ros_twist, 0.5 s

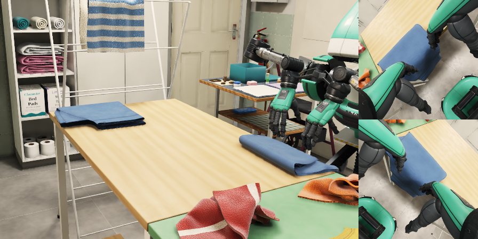R 401 -81 51, -35 4 -94, 92 23 -33, 96, tips 15 -12 123, 21 106 124, 4 107 125, -12 107 122, -28 103 103. L 400 57 49, -34 1 -94, -91 26 34, 96, tips 15 13 123, 21 -102 126, 4 -106 126, -13 -106 122, -28 -101 104. Base. Camera 1452 900 478, -49 -82 -29, -86 50 3

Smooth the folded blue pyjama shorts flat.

right_twist: {linear: {x: 0.009, y: 0.000, z: 0.042}, angular: {x: 0.00, y: 0.00, z: 0.00}}
right_gripper: {position: 0.096}
right_thumb: {thumb_x: 0.000, thumb_y: 0.000, thumb_z: 0.000}
right_index: {index_x: 0.000, index_y: 0.000, index_z: 0.000}
right_middle: {middle_x: 0.000, middle_y: 0.000, middle_z: 0.000}
right_ring: {ring_x: 0.000, ring_y: 0.000, ring_z: 0.000}
right_little: {little_x: 0.000, little_y: 0.000, little_z: 0.000}
left_twist: {linear: {x: 0.009, y: 0.000, z: 0.043}, angular: {x: 0.00, y: 0.00, z: 0.00}}
left_gripper: {position: 0.096}
left_thumb: {thumb_x: 0.000, thumb_y: 0.000, thumb_z: 0.000}
left_index: {index_x: 0.000, index_y: 0.000, index_z: 0.000}
left_middle: {middle_x: 0.000, middle_y: 0.000, middle_z: 0.000}
left_ring: {ring_x: 0.000, ring_y: 0.000, ring_z: 0.000}
left_little: {little_x: 0.000, little_y: 0.000, little_z: 0.000}
cmd_vel: {linear: {x: 0.000, y: 0.000}, angular: {z: 0.000}}
